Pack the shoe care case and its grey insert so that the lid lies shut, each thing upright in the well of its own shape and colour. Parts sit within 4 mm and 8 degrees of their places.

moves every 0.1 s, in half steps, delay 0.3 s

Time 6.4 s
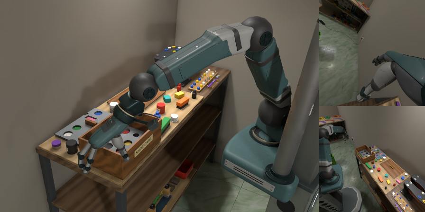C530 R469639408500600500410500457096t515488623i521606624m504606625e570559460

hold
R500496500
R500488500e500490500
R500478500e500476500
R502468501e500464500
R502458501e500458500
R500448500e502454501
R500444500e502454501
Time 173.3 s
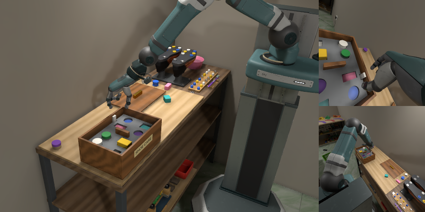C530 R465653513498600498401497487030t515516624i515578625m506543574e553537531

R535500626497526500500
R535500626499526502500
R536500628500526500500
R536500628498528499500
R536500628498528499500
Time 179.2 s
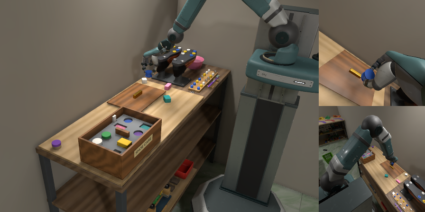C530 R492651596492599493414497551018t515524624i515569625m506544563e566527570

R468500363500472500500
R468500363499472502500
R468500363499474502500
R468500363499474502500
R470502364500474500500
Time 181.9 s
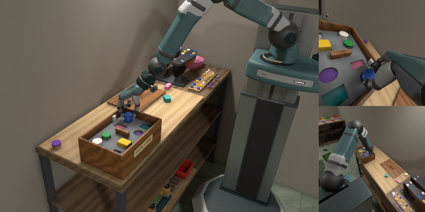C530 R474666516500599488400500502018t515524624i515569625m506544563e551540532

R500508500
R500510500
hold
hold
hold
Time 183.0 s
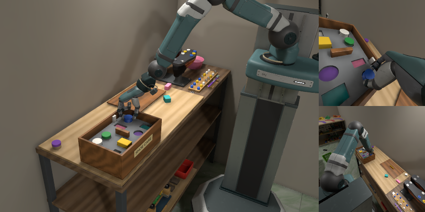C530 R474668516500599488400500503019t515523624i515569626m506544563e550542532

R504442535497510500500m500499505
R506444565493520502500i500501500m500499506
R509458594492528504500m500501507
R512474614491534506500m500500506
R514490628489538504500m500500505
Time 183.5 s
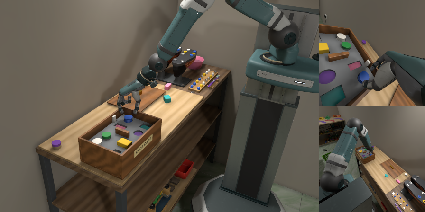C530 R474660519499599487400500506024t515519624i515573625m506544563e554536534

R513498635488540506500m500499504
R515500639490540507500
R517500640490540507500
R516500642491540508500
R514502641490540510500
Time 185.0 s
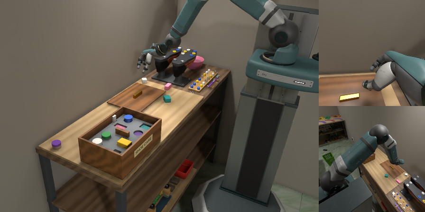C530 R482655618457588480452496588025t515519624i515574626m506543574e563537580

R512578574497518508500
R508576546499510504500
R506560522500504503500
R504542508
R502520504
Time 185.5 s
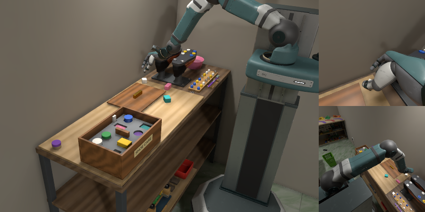C530 R485669646446583487475499597025t515519624i515574626m506543574e563555594

R502508501
hold
hold
hold
R501504498498504506500
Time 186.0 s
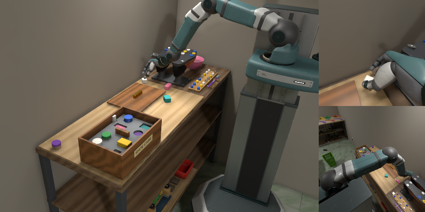C530 R485678649444582488477498597025t515519624i515574626m506543574e562564596

R503510500497508510500
R504522498499506512500
R503530500498506509500
R501528498
R500522500
R500512500
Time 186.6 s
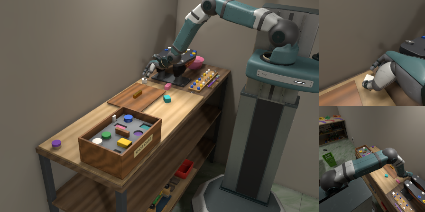C530 R486680649440579489480498598025t515519624i515574626m506543574e561567596

hold
hold
hold
hold
Rt500505500i500495500
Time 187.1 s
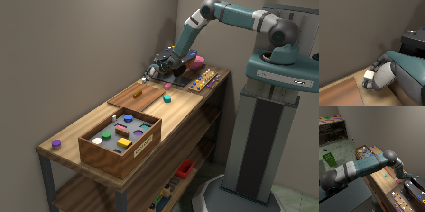C530 R486685648438578490482499598025t515519624i515574626m506543574e561571597

hold
Rt500505500i500495500
Rt500505500i500495500
Rt500504500i500495500
Rt500504500i500494500
Rt499500500i500499500
Rt500506498i500494498
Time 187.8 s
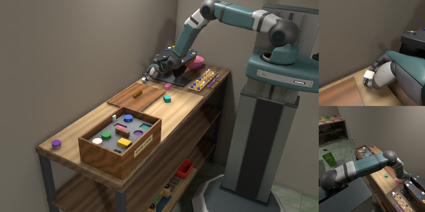C530 R486685648438578490482499598015t515525624i516568626m506543574e561571597

Rt501512497i502488496m500500497
Rt501516495i502484495
R501488498m500500497
R502466497m500500497
R503438490502498501500m500500497
R506412475500496500500t502515496m500500497
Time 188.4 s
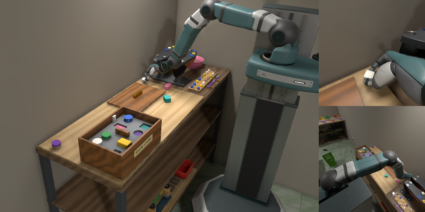C530 R486685648438578490482499598012t515527624i516565625m506543572e561571597

R512398451498494499500
R517400428498492499500m500500497
R520416407500490497500
R523434392500486497500
R526450382500484497500m500501497
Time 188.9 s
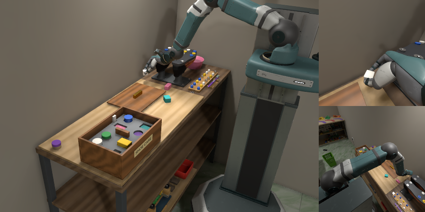C530 R487671645438578489481498598012t515528624i515565625m506543568e563554593

R526462376497484498500
R525472374497482498500
R528480370498480496500
R529488369498480496500
R528494370498478496500
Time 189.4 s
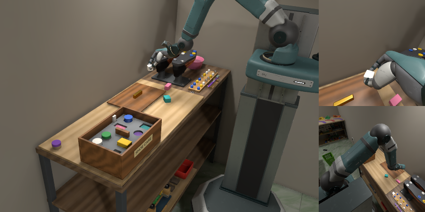C530 R495651617441579482469499595012t515527624i515565625m506544564e567532580

R526498369500476497500
R527500368500476497500
R527500368497474498500
R528500366498472496500
R528500370500472497500
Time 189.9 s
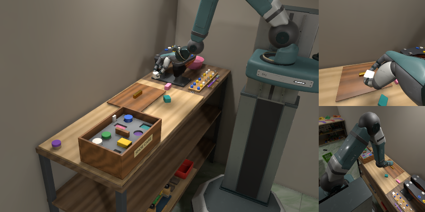C530 R503648584448580471452501588012t515527624i515565625m507544563e568523567

R526502376500472497500
R522500394498476499500
R516500419498482499500
R510500450498488499500
R504500475
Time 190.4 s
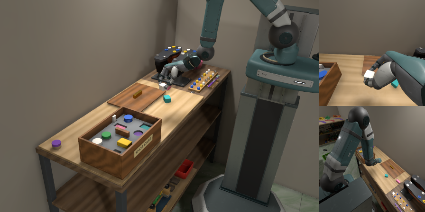C530 R511648553458581460433502574012t515527624i515565625m507544563e567520552

hold
hold
hold
hold
hold
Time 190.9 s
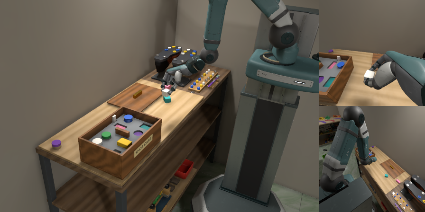C530 R514648541462581455427503568012t515527624i515565625m507544563e567519546

hold
R498500499
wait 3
B503500500
B512500500
B524500500
R498502496 B537500501
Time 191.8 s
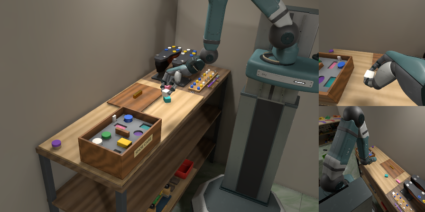C530 R513648541463581455426503568012t515528624i515565625m507544563e567519546

B548500501
B557500500
B563500500
B566500500
B566500500
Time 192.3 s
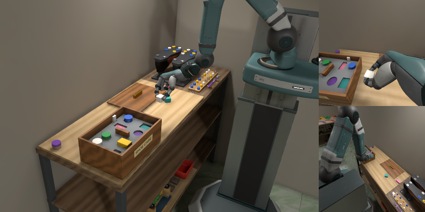C530 R506648525463581455426503568012t515528624i515565625m507544563e561519533

B563500500
B558500500
B551500500
Rt500515496m500501499 B541500500
B529500500
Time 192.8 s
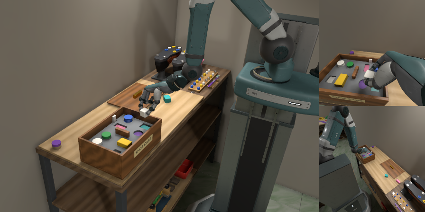C530 R492648498463581455426503568012t515527624i515565625m507544563e546519504

B516500500
B505500497
B499500486
B499500469
R500500500 B500500453
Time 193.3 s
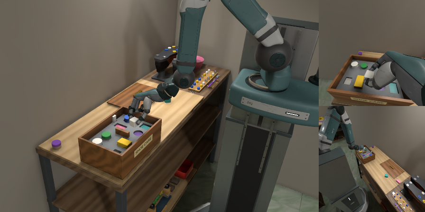C530 R483648481463581455426503568013t514528624i515565625m506545562e537519486

B500500441
B500500432
R502500504 B500500426
B500500426
R500500500 B500500430
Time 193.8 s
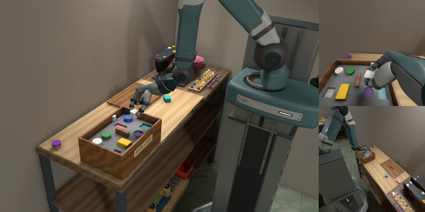C530 R483648499456581461437503578013t514528624i515565625m506545562e537519495

B500500438
B500500448
B500500462
R498500499t502515496 B500500478
hold
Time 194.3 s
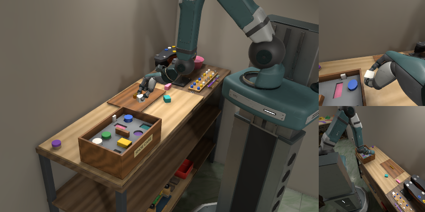C530 R487648529448581473458503591013t514528624i515565625m506545562e538519511

R500500497
hold
hold
hold
R493500480500494500500
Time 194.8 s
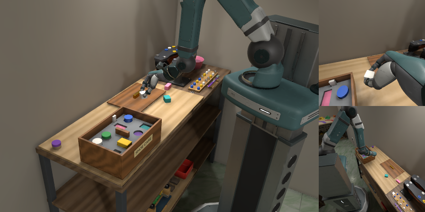C530 R489648535447581476463503593013t515528624i515565625m506545562e540519516

R485500454498488499500
R475500421500478497500
R467498398500472497500
R462498381500468497500
R460500374498466496500
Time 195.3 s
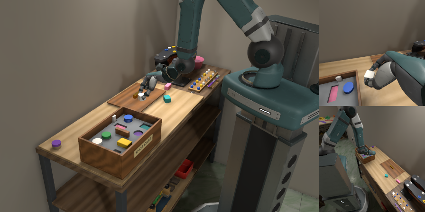C530 R487649528449581473458504591013t515528624i515565625m506545562e539519514

R459500371499464494500
R458500370501464496500
R459504369500466497500
R460510370500468497500
R461524375501470496500
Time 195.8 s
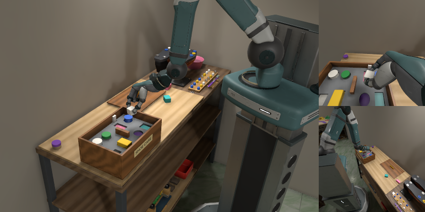C530 R478649498462583459433506574013t515528624i515565625m506545562e534518499

R466538389501474496500
R474552415500480497500
R483558442498488499500
R492550467500494500500
R496536485
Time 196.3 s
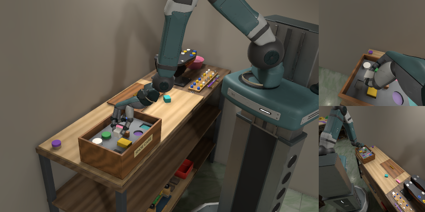C530 R469655468477584452417508555013t515528624i515565625m506545562e529523483

R499518494
R501508498500500500500
Rt503515496
hold
hold
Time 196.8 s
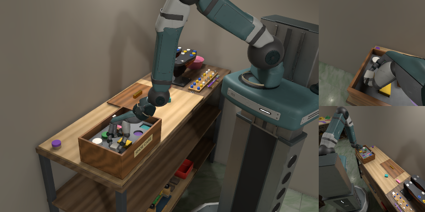C530 R468664462479584451414509551013t515528624i515565625m506545562e521533478

hold
hold
R500498503
hold
hold
hold
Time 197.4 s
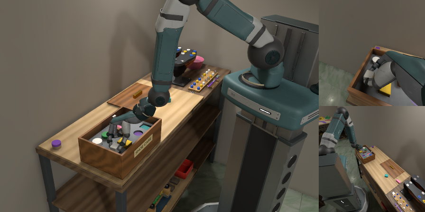C530 R468665462479584451414509551013t516527624i515565625m506545562e521533478

hold
R500504500500498503500
R502508501502498504500
R500508500502498504500
R498506499
R497504498
R498504499
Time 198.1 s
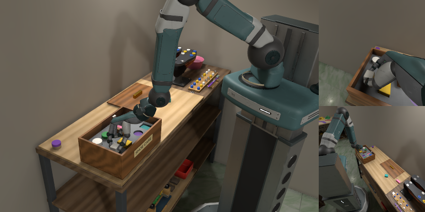C530 R468665462478584451414507550013t516527624i515565625m506545562e520534478

R500506500
R502510501
R502512501
R502508501t500515496
hold
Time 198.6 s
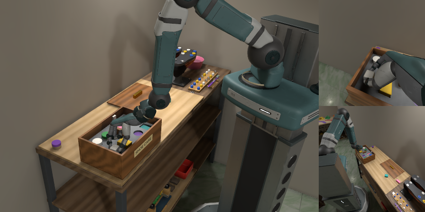C530 R467667462478584451413506550013t516527624i515565625m506545562e519535478

hold
R500500500t501514496i502487496
R500498500t501506499i501494499
Rt500499500i500501500
R500494500t500497500i500503500
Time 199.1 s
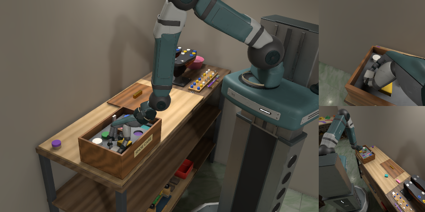C530 R468668462478584451413506550013t515527624i515565625m506545562e518537478

R502478507t500496500i500504500
R507460518500502500500t500492500i500508500m500499504
R517454543503506500500m500499506
R528458569506510499500t500495500
R537470593507514498500m500500506
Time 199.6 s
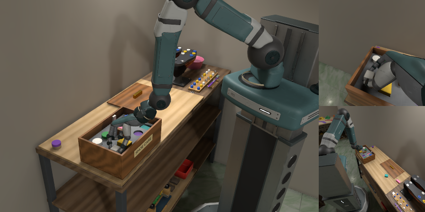C530 R468666463478585451414506550017t515525624i515568625m506545562e520535478

R541484606508518496500i500501500m500500506
R543494613510520497500
R545498617510520497500m500500503
R547500621510522497500
R546500622508524496500
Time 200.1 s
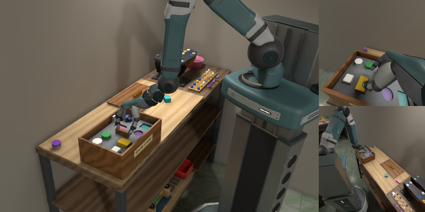C530 R475657481474587458419505559026t515518624i515575625m506544571e527525489

R546500622509524494500
R547500623509524494500
R547500623509524494500
R547500623508524493500
R547500623508524493500
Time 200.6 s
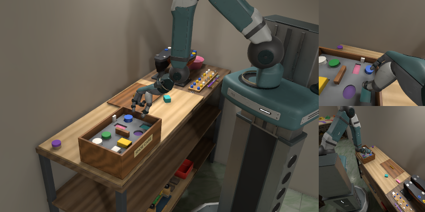C530 R486657512470591470433502574027t515518624i515575625m506544574e532523506

R547500623508522493500
R547500623508522493500
R549502625506522492500
R548504626506520492500
R548508626506518492500
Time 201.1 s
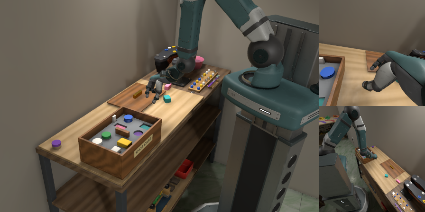C530 R498657542470594483449500586027t515518624i515575625m506544574e540522522

R547516623506516492500
R548526619504516491500
R544542608503512492500
R537558593503510492500
R527566568504506495500
